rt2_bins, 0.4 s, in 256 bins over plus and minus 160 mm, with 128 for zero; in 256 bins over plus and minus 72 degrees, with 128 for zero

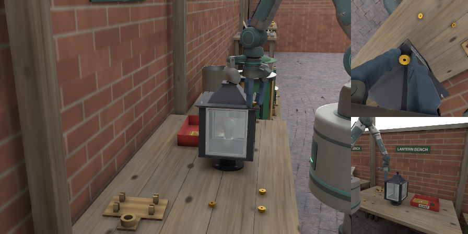R 406 -159 304, 0 0 -100, 76 65 0, 22. Base. Camera 169 1272 684, 34 -90 -29, -94 -35 -1

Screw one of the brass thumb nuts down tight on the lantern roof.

0 129 120 128 129 128 39 203 128 128 128
